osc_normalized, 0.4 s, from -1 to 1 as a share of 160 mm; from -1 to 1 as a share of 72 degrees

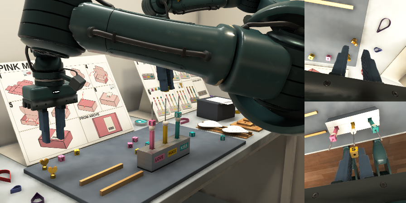R 419 10 219, -17 -1 -98, 1 -100 1, 13. L 545 272 122, 1 -1 -100, 7 100 -1, 25. Base. Camera -101 686 370, 63 -75 -22, -76 -65 1

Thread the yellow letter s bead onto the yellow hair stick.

[-0.013, -0.004, -0.117, 0.005, 0.004, -0.021, 0.84, 0.000, 0.000, 0.000, 0.000, 0.000, 0.000, 0.54, 0.000, 0.000, 0.000]
